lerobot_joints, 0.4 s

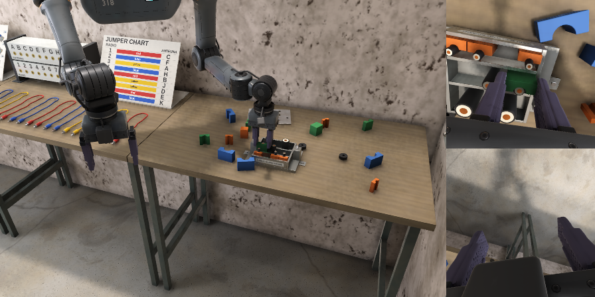R joints 31 -11 -12 81 -7 -114 22, 565 -80 259, 0 0 -100, 0 -100 0, 94. L joints -18 -2 16 111 41 -94 91, 282 384 72, 0 0 -100, -53 -85 0, 38. Torso joints 710. Base. Camera 1351 55 775, -83 14 -55, 19 98 -3
{"right_j1.pos": 30.6, "right_j2.pos": -10.6, "right_j3.pos": -12.1, "right_j4.pos": 81.3, "right_j5.pos": -6.8, "right_j6.pos": -113.6, "right_j7.pos": 22.1, "right_grip.pos": 100, "left_j1.pos": -17.8, "left_j2.pos": -2.2, "left_j3.pos": 15.7, "left_j4.pos": 110.7, "left_j5.pos": 40.8, "left_j6.pos": -94.0, "left_j7.pos": 91.4, "left_grip.pos": 40, "t1.pos": 710.5, "forward.pos": 0.0, "left.pos": 0.0, "turn_left.pos": 0.0}

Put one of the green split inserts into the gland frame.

{"right_j1.pos": 30.6, "right_j2.pos": -10.6, "right_j3.pos": -12.1, "right_j4.pos": 81.3, "right_j5.pos": -6.8, "right_j6.pos": -113.6, "right_j7.pos": 22.0, "right_grip.pos": 100, "left_j1.pos": -17.0, "left_j2.pos": -3.4, "left_j3.pos": 16.5, "left_j4.pos": 108.9, "left_j5.pos": 40.5, "left_j6.pos": -92.2, "left_j7.pos": 90.4, "left_grip.pos": 0, "t1.pos": 710.5, "forward.pos": -0.1, "left.pos": 0.0, "turn_left.pos": 0.0}
